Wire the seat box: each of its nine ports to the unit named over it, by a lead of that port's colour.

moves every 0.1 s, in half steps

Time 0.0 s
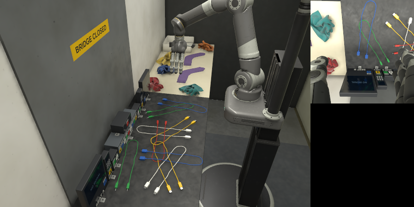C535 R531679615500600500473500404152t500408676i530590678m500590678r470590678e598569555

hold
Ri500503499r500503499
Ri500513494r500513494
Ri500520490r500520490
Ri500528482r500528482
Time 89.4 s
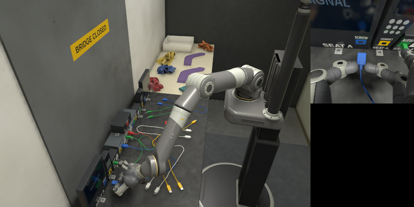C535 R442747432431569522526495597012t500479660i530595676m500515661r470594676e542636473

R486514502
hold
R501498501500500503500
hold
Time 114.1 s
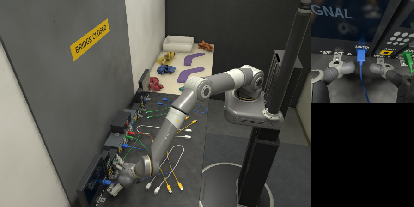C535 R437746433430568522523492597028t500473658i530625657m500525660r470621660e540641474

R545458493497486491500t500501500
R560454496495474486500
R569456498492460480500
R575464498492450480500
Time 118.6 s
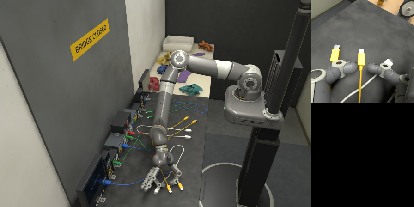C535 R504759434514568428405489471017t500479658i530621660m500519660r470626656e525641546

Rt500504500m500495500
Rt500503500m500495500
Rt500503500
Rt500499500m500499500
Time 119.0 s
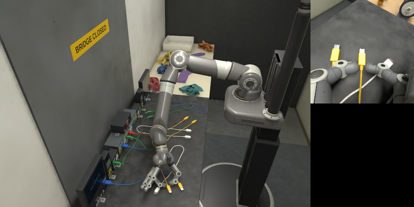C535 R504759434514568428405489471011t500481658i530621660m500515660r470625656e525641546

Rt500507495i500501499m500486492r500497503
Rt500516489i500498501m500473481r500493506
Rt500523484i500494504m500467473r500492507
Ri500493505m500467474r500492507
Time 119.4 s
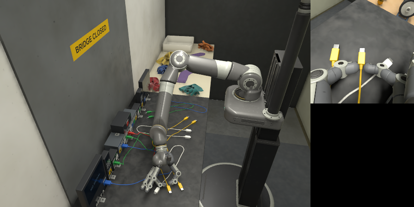C535 R504759434513568428405488471008t500481658i530613667m500513659r470623658e525641546

Rt500525482i500495504m500465473
Rt500526482i500498501r500491507
Rt500526481r500490508
hold
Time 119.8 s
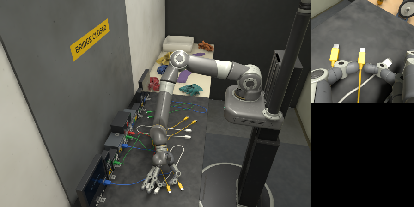C535 R504759434513568428405488471008t500482659i530605672m500513660r470621660e525641546

Ri500502498r500492506
hold
hold
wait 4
R503488500500502497500
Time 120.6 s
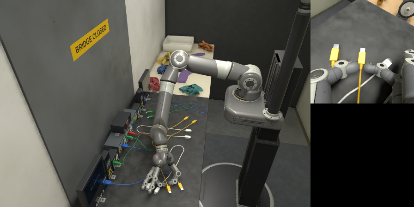C535 R504759434513568428405487471008t500482659i530602674m500513660r470620661e525641546

R501468499502506496500
R494446500506520497500m500465473r500492506
R487432501511536497500t500523482m500468477r500492505
R477432508516550496500t500525480i500506496m500465473r500492505
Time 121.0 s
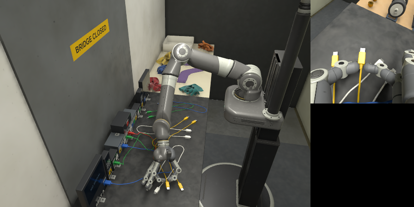C535 R502748434502571430402490486008t500482659i530602674m500513660r470611668e528628546

R467440509516558496500r500492505
R457456510514562495500r500492505
R452470513513564493500r500492504
R446478513511564495500
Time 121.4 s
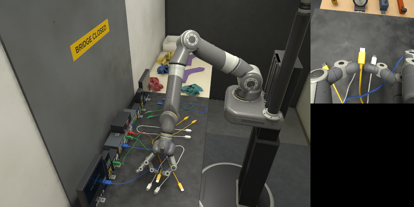C535 R494739437479578441404493526008t500482659i530603674m500513660r470602673e536609536

R443486513507564496500
R437492512503566497500r500496502e512482439
R435498515501566499500e504498444
R433504514500566503500e494512448
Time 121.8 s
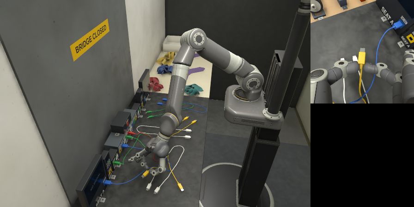C535 R479736441455581464432495573008t500482659i530603674m500513660r470596676e539604522

R435510512497566506500
R432516515497566508500
R432520515498566513500
R432526512497564517500
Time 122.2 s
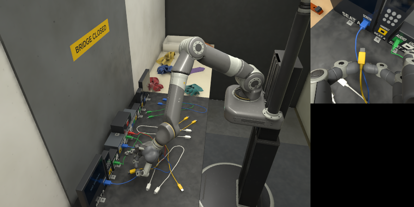C535 R465738444440579485470495595008t500482659i530603674m500513660r470595677e537611510

R432532509498562518500
R439534511501556518500
R450534509502546514500
R463530507503530511500
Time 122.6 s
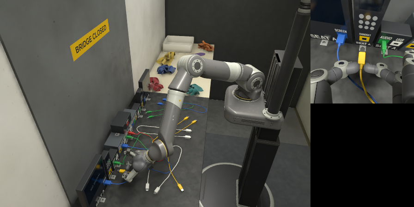C535 R450745448431570516519496598008t500482659i530603674m500513660r470595677e534626495

R473526506501514507500e491548479
R484516504m500467475r500499500e492528497
Rt500522483i500503498m500471480r500497501
R500500500501500501500t500519486i500501500m500475485r500494502
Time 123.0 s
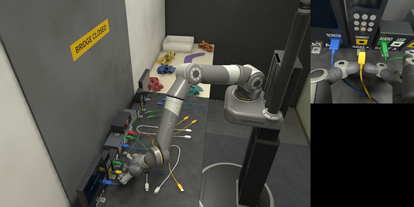C535 R446749448430568521525496597008t500482659i530603674m500513660r470593677e533632493

Rt500516489m500480489r500493502
Rt500513490i500503498m500483491r500497501
Rm500482489r500502499
hold
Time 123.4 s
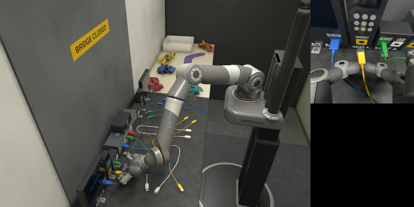C535 R446749448429567522525495597008t500483658i530604673m500514662r470589678e533632492

Rt500512492r500505498
Ri500511492m500480487r500511496
Ri500515489r500521489
Ri500516488r500523487
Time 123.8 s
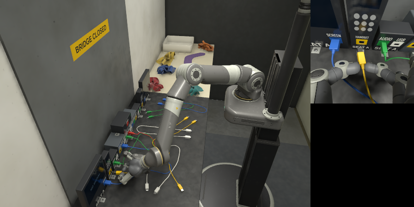C535 R446749448429567522525495597008t500484657i530613667m500515662r470601674e533632492

Ri500514488r500522485
Rt500511493r500518486
Ri500504496
hold
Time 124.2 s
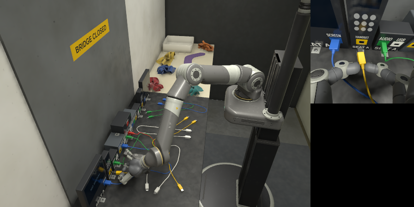C535 R446749448429567522525495597008t500484657i530623659m500515662r470625657e533632492

Rr500502498
hold
hold
R493500498509514497500
R485502495519526493500
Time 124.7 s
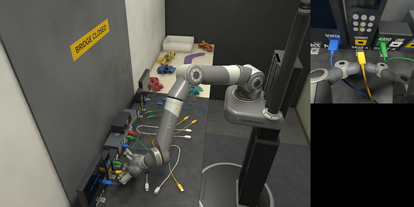C535 R445748449431567526529493595008t500484657i530623659m500515662r470626655e533634490

R482504492523530492500
R484504498517522495500
R487500504
R486498505
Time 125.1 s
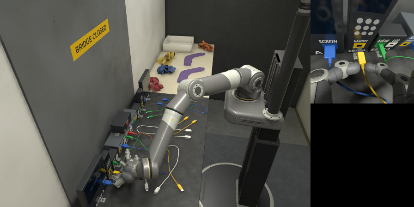C535 R442749448439566544543480588008t500484657i530623659m500515662r470626655e534647482

R487498504
R491500503
R496498501
R497498503
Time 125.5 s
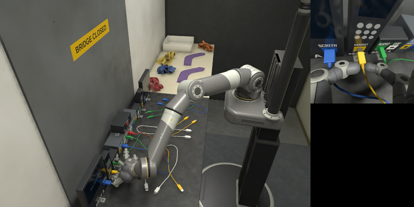C535 R440749449439566544543480588008t500484657i530623659m500515662r470626655e534648482

hold
hold
R493500501
R487500504
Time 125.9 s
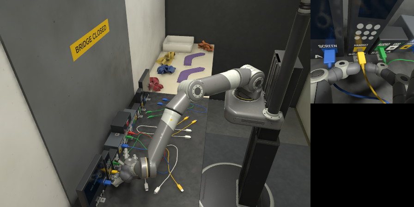C535 R440749449439566544543480588008t500484657i530623659m500515662r470626655e534649482

R483500505
R476498506
R476500506
R473500509
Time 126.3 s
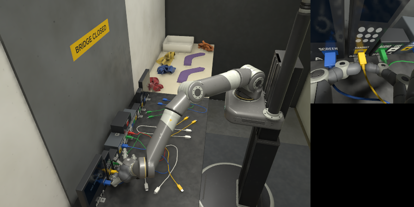C535 R439749449439566544543480588009t500485656i530623659m500517661r470626655e534650482

R473500509
R473498509
R473498512
hold
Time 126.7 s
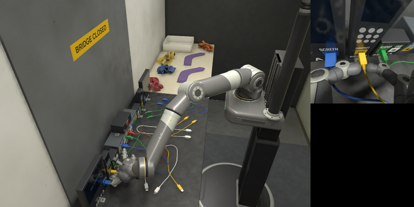C535 R438749449439566544542481588009t500486655i530623659m500518661r470626655e534651482

hold
R484500507t500505498i500502498m500488495
R497500503t500500501i500501500m500499500
R501500499t500498500m500501500
R501500499t500497500m500503500
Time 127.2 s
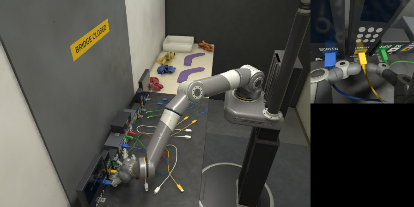C535 R438749449439566544543481588009t500485656i530623659m500517661r470626655e534650482

R501500501t500496499i500500501m500505500
R503502500497496500500t500493501m500505500
R504502502493488501500t500491502i500501499m500503499r500499501
R506504506487480501500t500491503
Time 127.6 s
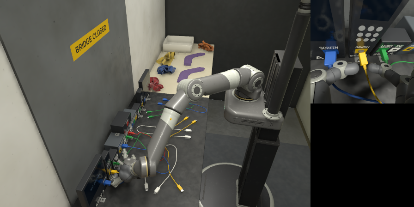C535 R439749449437566542541482590018t500481655i530622660m500522661r470626655e533646484

R505508509486476502500t500492503
R505510509487478501500t500494502i500504496r500499501
R503506506492486500500t500500501i500505496m500499500
hold
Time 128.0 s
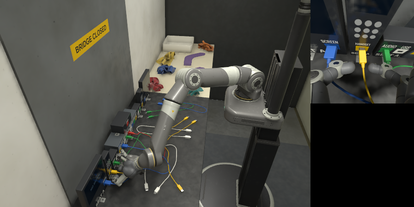C535 R440751450431568524525492596027t500472658i530622660m500523660r470625656e531637492

Rt500503500
R501500499i500501499
Rt500505500m500496500
R498500504t500505500m500495500
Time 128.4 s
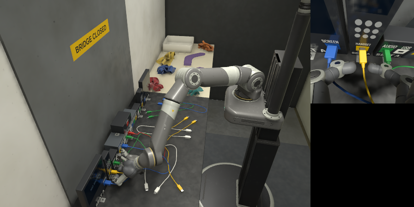C535 R440751450431568523525492597022t500476658i530625657m500521660r470625657e531637492

R498502507m500495500
Rt500504500m500495500
R500500503t500504500m500495500
Rm500495500
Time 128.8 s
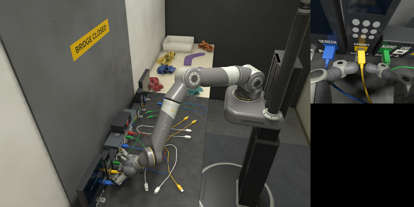C535 R439751451431568524525492597011t500480659i530625657m500515660r470625657e531637492

Rt500504499m500495500
Rt500500499m500499500
Rt500509494i500497503m500486491r500496503
Rt500517488i500493506m500473480r500493506
Rt500524483i500493506m500464470r500493506
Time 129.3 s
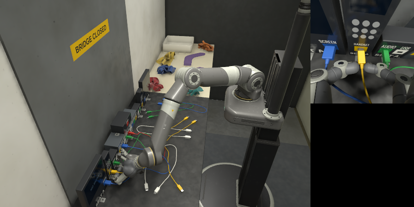C535 R439751451431568524525492597009t500482658i530624658m500513661r470623658e531637492

Ri500492506r500492506
Rt500523485i500492506m500466474r500492506
Rt500520487i500492506m500470478r500492506
R499500501t500517490i500492505m500475483r500492505
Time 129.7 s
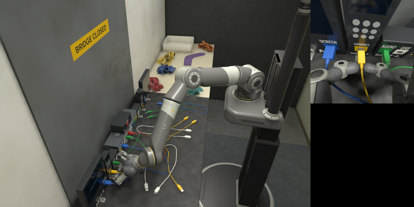C535 R439751451431568523524492597008t500482659i530613666m500513661r470613667e531637492

Ri500492505r500492505
Rt500519487i500492505m500471479r500492505
Rt500520487i500509494m500470478r500509494
Ri500521484r500520485
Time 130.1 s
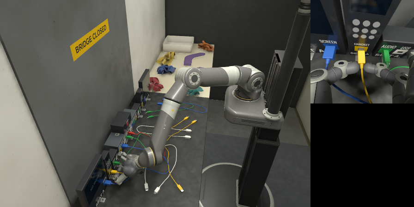C535 R439751451431568523525492597008t500482659i530606671m500513661r470606671e531637492

Ri500519485r500520485
Ri500512490
hold
Rr500501499
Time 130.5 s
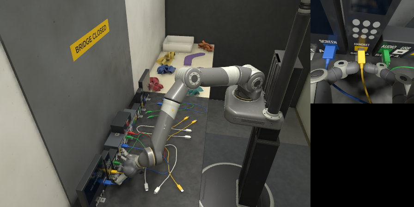C535 R439751451431568523525492597008t500482659i530627655m500513661r470626656e531637492

hold
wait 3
R497498500
R496496498
R492494500
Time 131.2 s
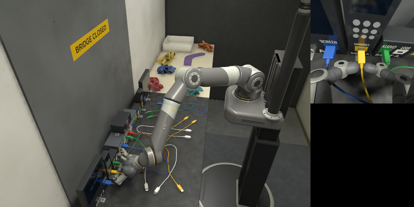C535 R439751450431568523525492597008t500482659i530626655m500513661r470625657e531637492

R489494500
R484496504
R477498505
R471496508
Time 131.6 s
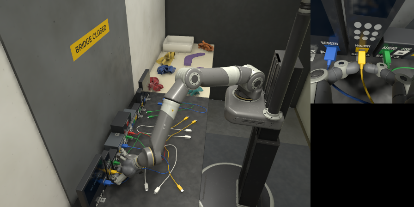C535 R438751450431569523525492597008t500482659i530626655m500513661r470625657e531638492

R473496509
R474496508
R476496506
hold
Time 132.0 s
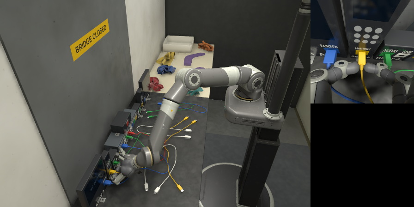C535 R437751450431569523525492597008t500482658i530626655m500514661r470625657e531639492

R477496508
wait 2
R489496505t500510494m500483490r500501499
R500496503t500501500m500499500r500501500
R506496500t500498500m500501500
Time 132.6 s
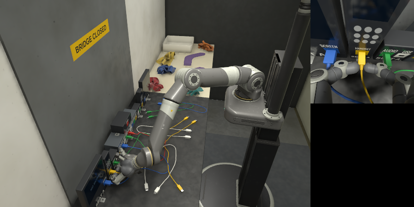C535 R437751450431568523525492597008t500482659i530626655m500513661r470624658e531638492

R508496500t500497500m500503500
R508496500t500496499m500504500r500501499
R509494497t500492500m500509500
R510484496t500494499i500499501
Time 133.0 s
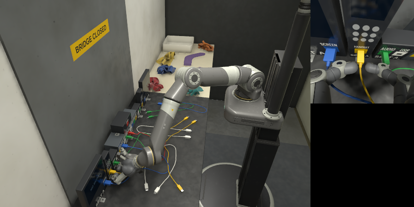C535 R439750451431568524525492597017t500477658i530626655m500518661r470623659e531636492

R516476493500498500500t500497499m500506499
R534474492500490497500
R557478490499478493500i500499501e508442531
R575478489497460489500e510426554
